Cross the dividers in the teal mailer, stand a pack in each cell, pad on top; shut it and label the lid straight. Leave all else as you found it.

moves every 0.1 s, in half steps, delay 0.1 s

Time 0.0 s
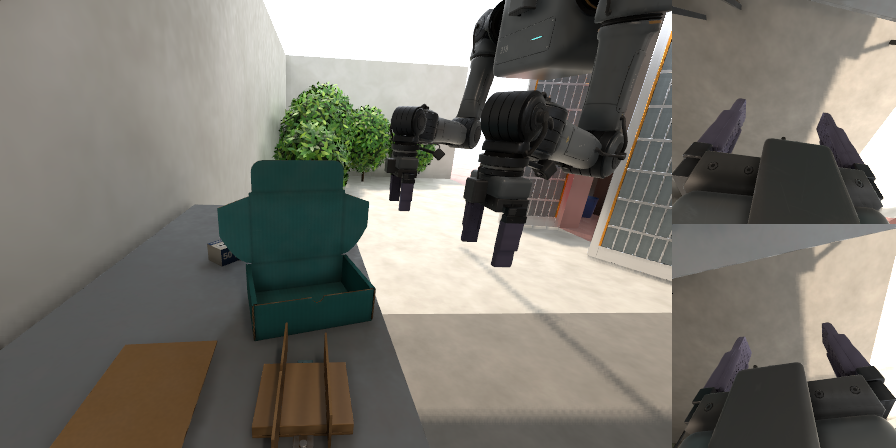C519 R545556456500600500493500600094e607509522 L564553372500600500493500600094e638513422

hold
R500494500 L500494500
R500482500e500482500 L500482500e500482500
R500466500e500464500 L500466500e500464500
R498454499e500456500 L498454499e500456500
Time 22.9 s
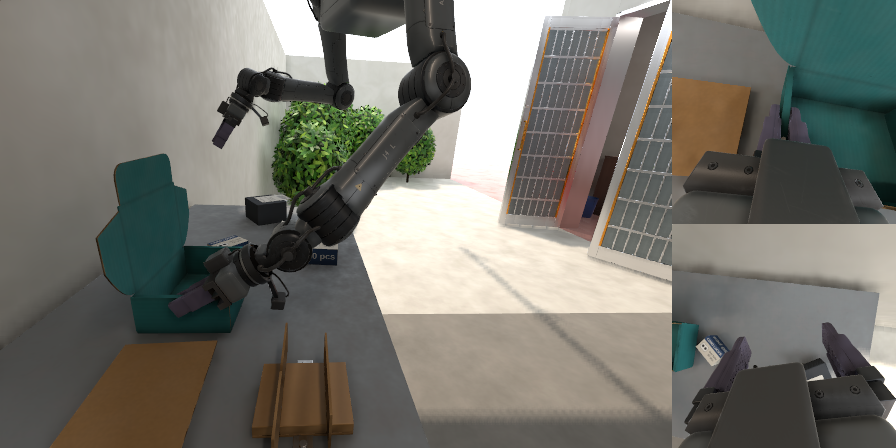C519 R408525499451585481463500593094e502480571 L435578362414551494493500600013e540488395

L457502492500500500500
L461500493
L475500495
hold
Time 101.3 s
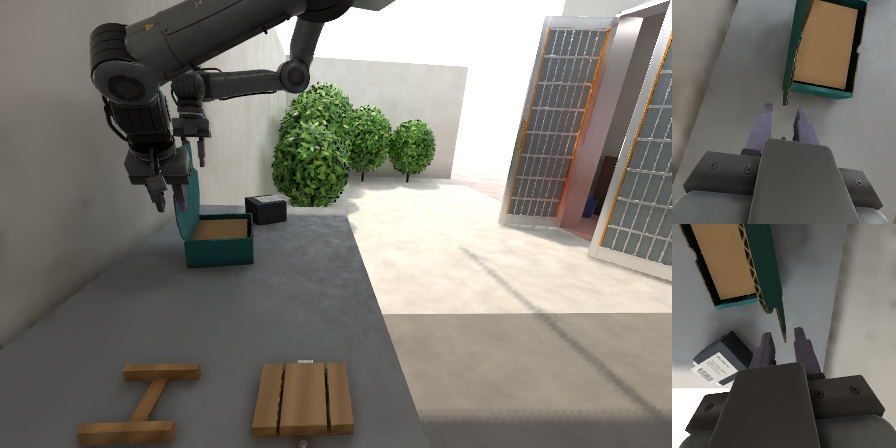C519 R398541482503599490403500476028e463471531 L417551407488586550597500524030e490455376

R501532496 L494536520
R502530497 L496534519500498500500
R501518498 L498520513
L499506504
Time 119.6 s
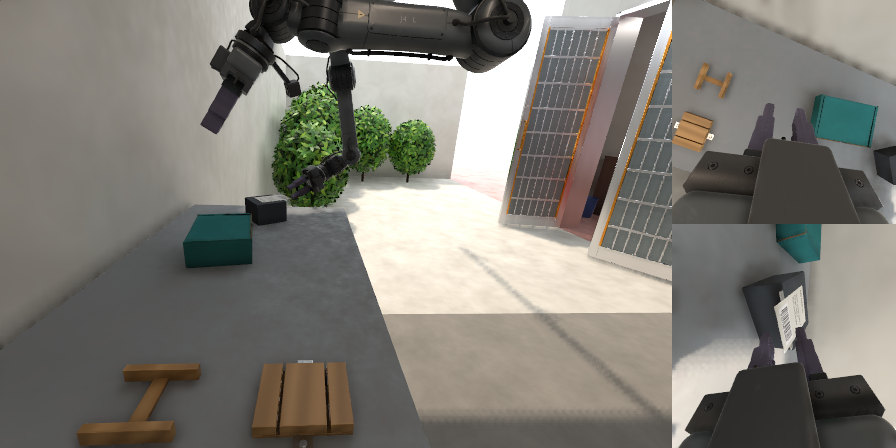C519 R459571536426542448466409475030e504466564 L444508392449585486473500596026e563465400

R479502488
R479500488
R487500491
R498500496
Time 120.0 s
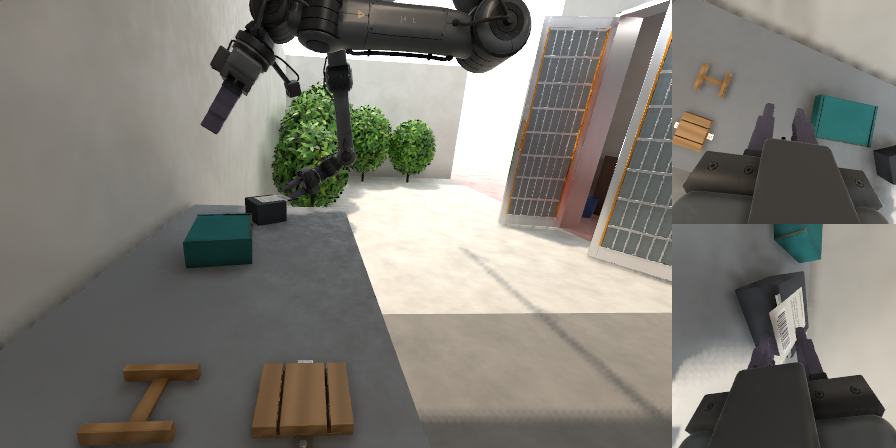C519 R455571534426542448466409475030e501466565 L444508392449585486473500596026e563465400

hold
R502500501500500500470
hold
hold
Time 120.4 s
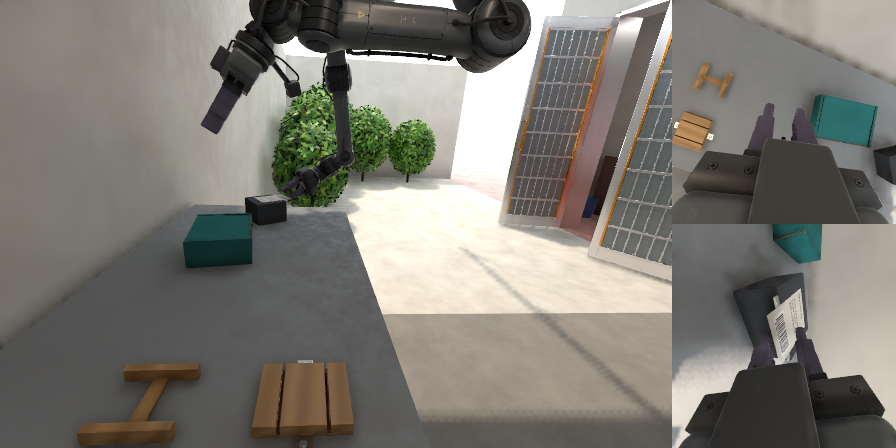C519 R455571533426542448466409475030e501466565 L444508392449585486473500596026e563465400

hold
hold
hold
hold
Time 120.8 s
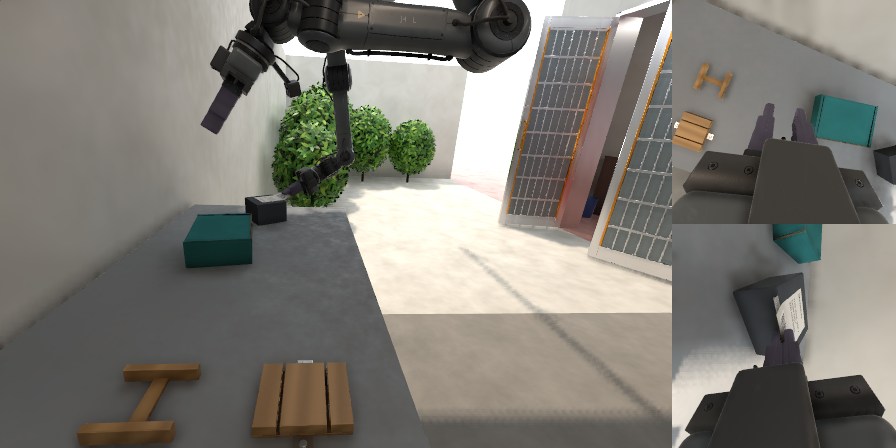C519 R455571533426542448466409475002e501466565 L444508392449585486473500596026e563465400

hold
hold
hold
R502492501
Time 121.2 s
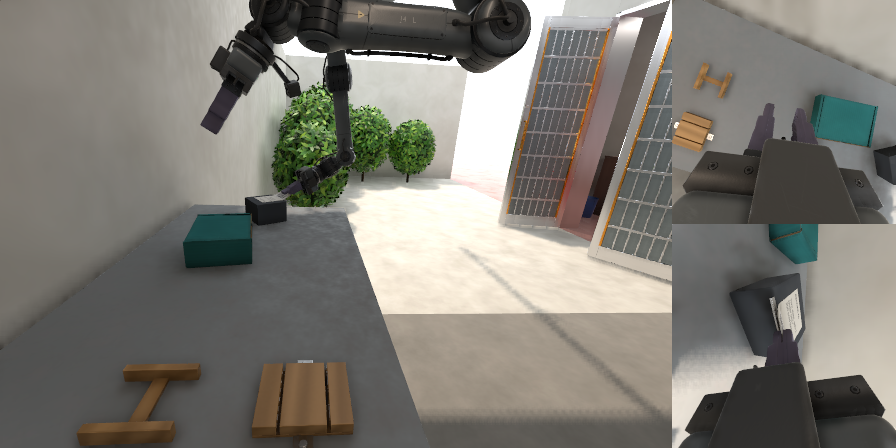C519 R455570533425541447467409476000e501466565 L444508392449585486473500596026e563465400

R503478502
R505468503
R507468505501500498500
R503466502e480476544
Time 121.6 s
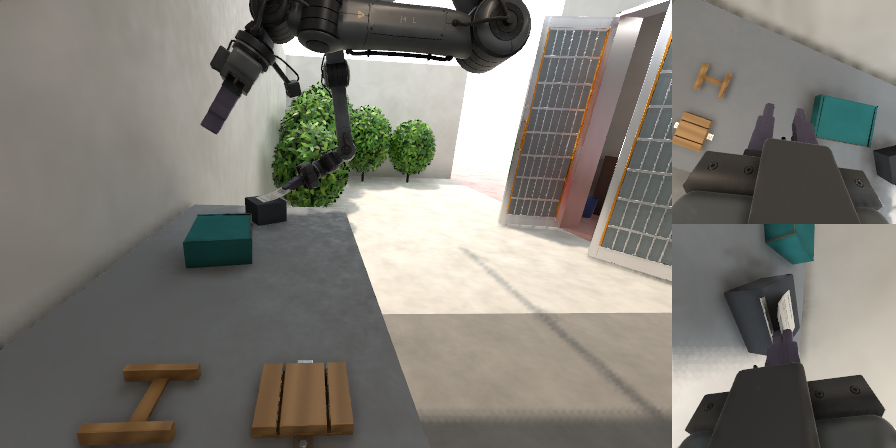C519 R455565534426542448466409475000e499462574 L444508392449585486473500596026e563465401

R503462502
R502454504
R503448502
R501444498
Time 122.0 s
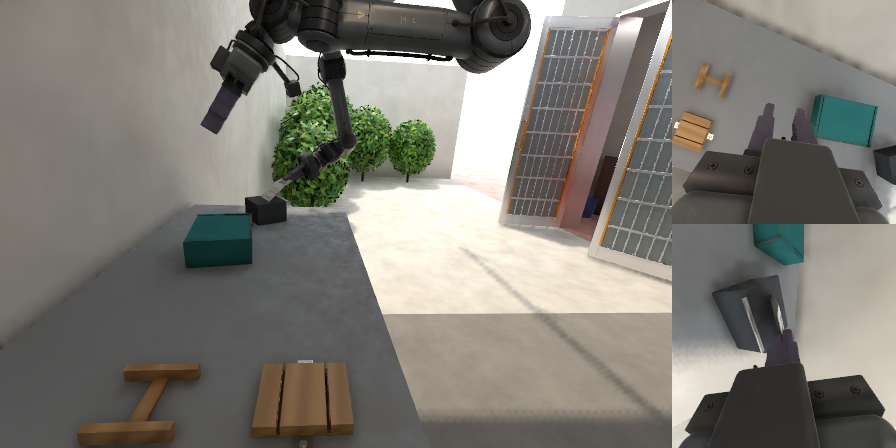C519 R456556534426543448465410475000e495456584 L444508392449585486473500596026e563465401

R498444489499502502500
R486456457499506502500
R477470424500510500500
R469480404500512500500
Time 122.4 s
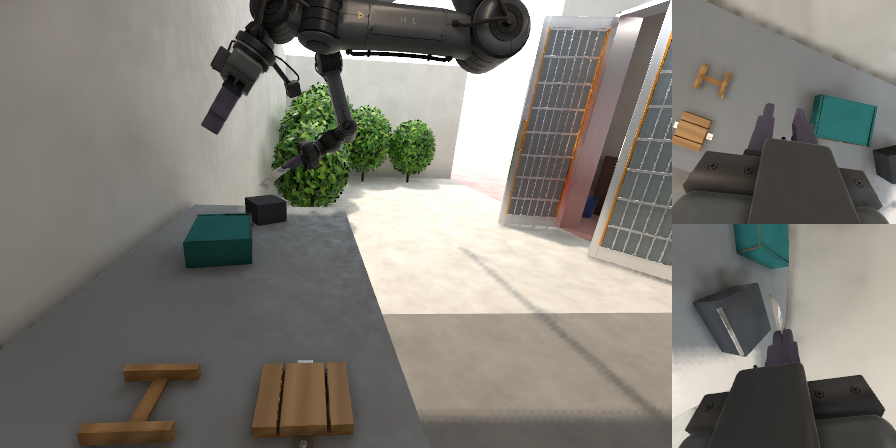C519 R453545525424543451464410477000e491450591 L444508392449585486473500596026e563465400

R469486404500512500500
R469488404499512502500
R468488405499512502500e500542447
R469490404500512500500
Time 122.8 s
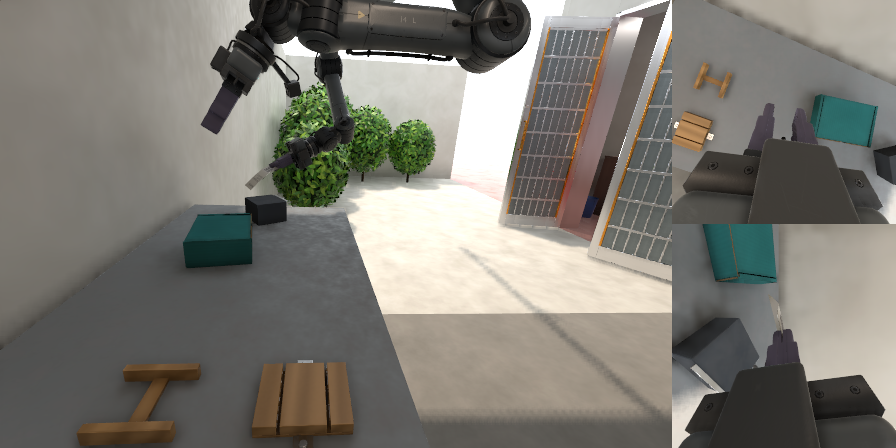C519 R447542504419542459463409480000e492458581 L444508392449585486473500596026e563465400

R469490404500512500500
R469490404500512500500
R471490405500512500500
R468488405500514500500
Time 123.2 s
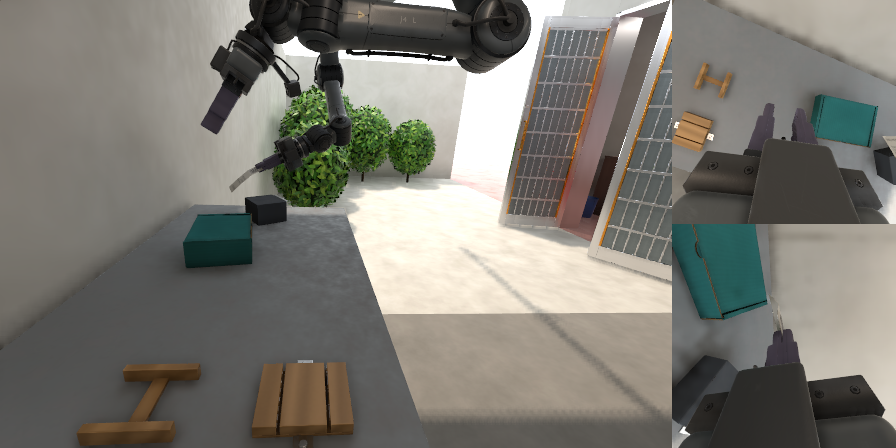C519 R440540486416542465462409483000e493465570 L444508392449585486473500596026e563465400

R471488405498512499500
R469488404498512499500
R469490406500512500500e497522398
R474490414500512500500
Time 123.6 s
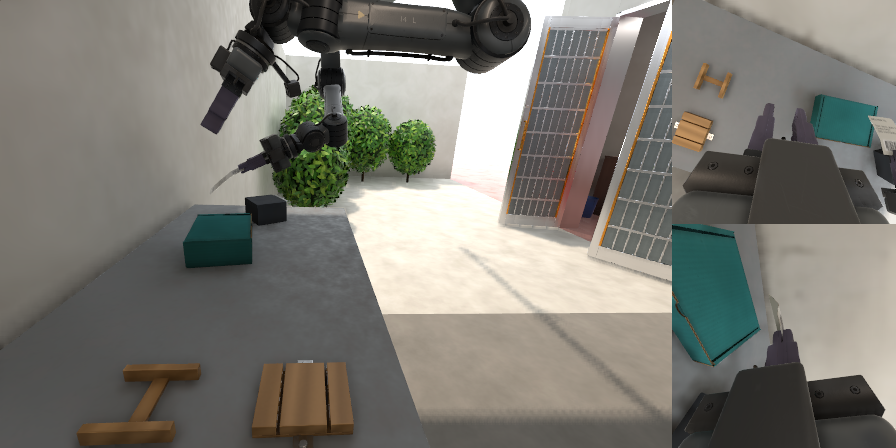C519 R434538465413542474460409488000e495472550 L444508392449585486473500596026e563465400

R478492429501510498500
R488496460
hold
hold
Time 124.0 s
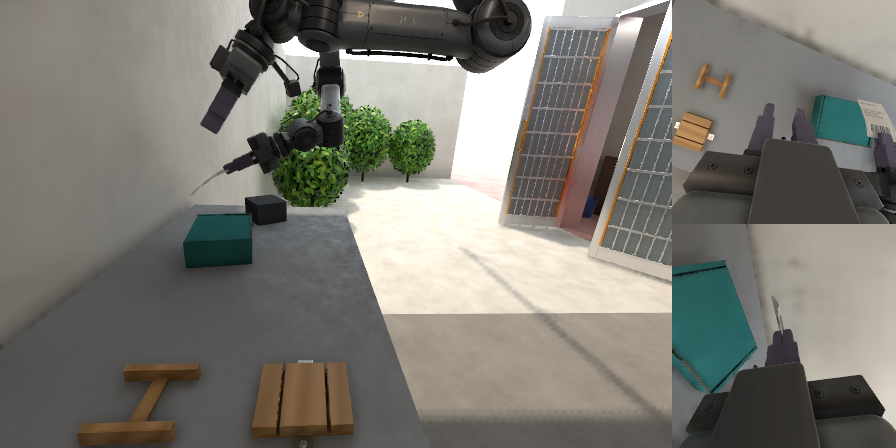C519 R430536452412543479459409490000e495474532 L444508391449585486473500596026e563465400

hold
hold
R500510500e498510499 L500510500e501508491
R500526500e498526499 L500526500e501524491
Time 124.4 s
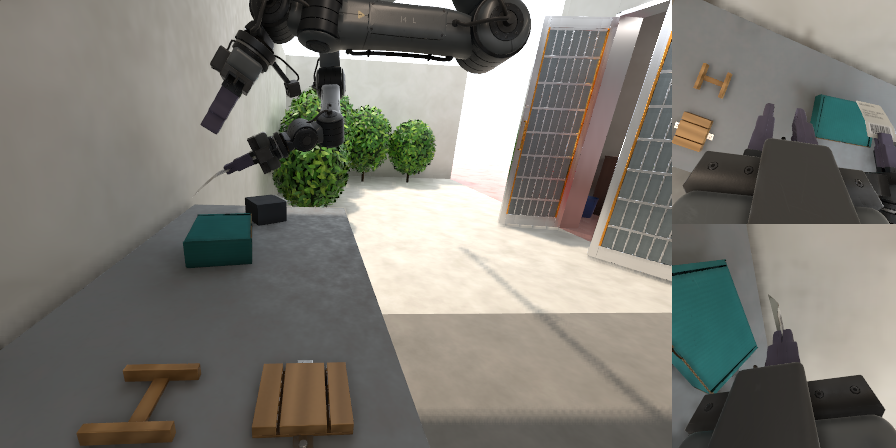C519 R430536452412543479459410490000e495474533 L444508392449585486473500596026e563465401

R500540500e500538500 L500540500e501538496
R500548500e501542496 L500550500e499542497
R500550500e501542496 L500550500e501540496
R500544500e499540497 L500544500e501540498
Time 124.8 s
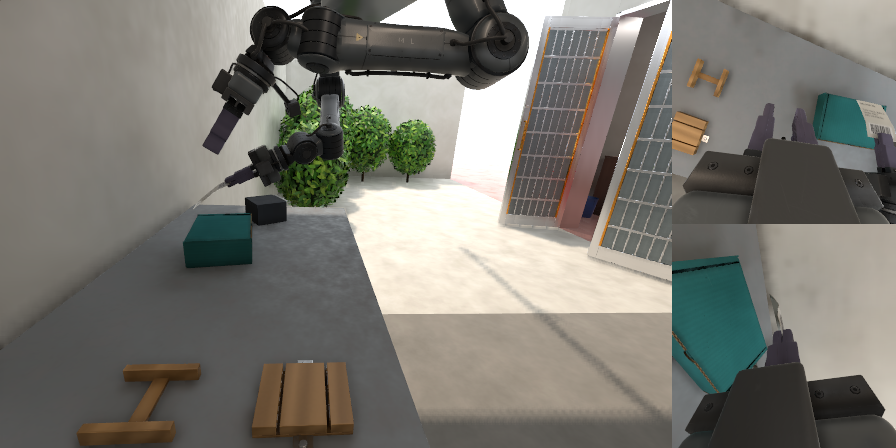C519 R430547452412543479459410489000e494484532 L444519392449585486473500596026e563474399

R500538500e500540500 L500538500e500540500
R500526500e500540507 L501526503e500542507
Le500524507
L500500500
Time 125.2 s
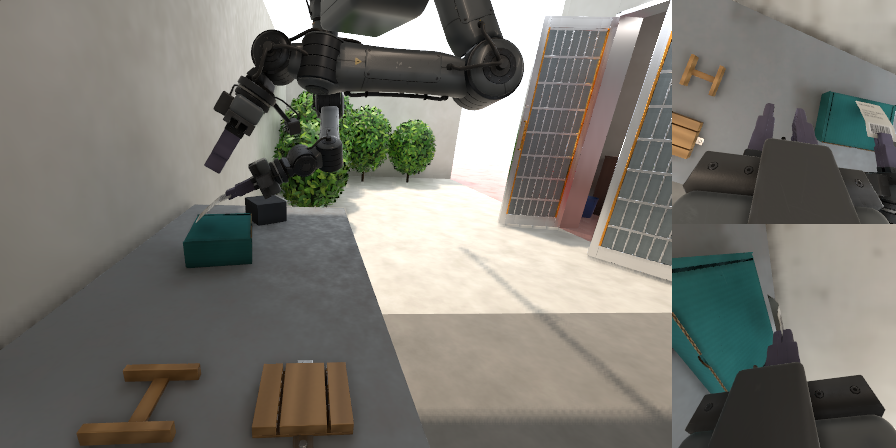C519 R430553452412543478459410489000e494490532 L444525392449585486473500596026e563481399

hold
hold
hold
R502520504
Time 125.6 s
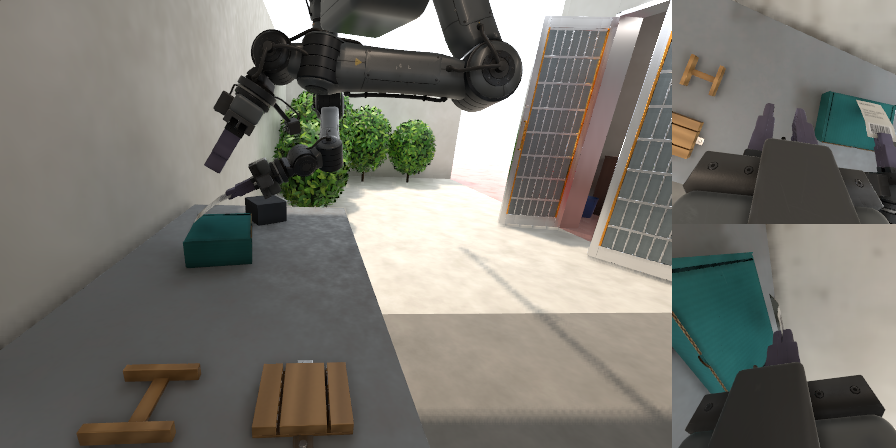C519 R430553452412543479459410489000e494491533 L444525392449585486473500596026e563482400

R505536506499500502500
R508538506
R508532503
R508528503
